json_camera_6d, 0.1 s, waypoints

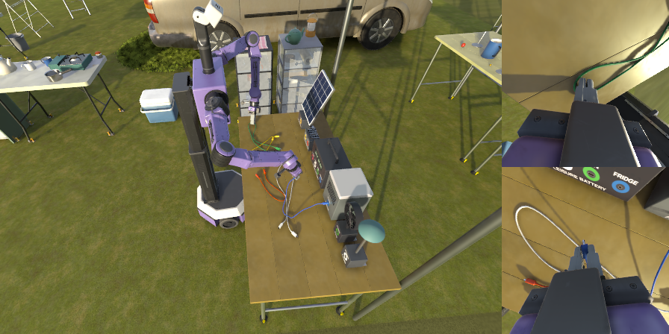R 251 51 1364, 34 43 84, 60 58 -54, 12. L 14 -327 1797, -8 90 43, -40 37 -84, 2. Base. Camera 1154, -4 -66 -75
{"right": {"position": [0.251, 0.051, 1.364], "rotation": [0.722, -0.689, 0.061, 0.604, 0.585, -0.541], "gripper": 0.012}, "left": {"position": [0.014, -0.327, 1.797], "rotation": [0.913, 0.243, -0.327, -0.399, 0.367, -0.841], "gripper": 0.002}, "base": [0.000, 0.000, 0.000]}

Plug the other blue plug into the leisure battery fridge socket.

{"right": {"position": [0.333, 0.063, 1.375], "rotation": [0.902, -0.363, -0.234, 0.128, 0.742, -0.659], "gripper": 0.000}, "left": {"position": [0.013, -0.327, 1.797], "rotation": [0.913, 0.243, -0.327, -0.398, 0.366, -0.841], "gripper": 0.006}, "base": [0.000, 0.000, -0.001]}
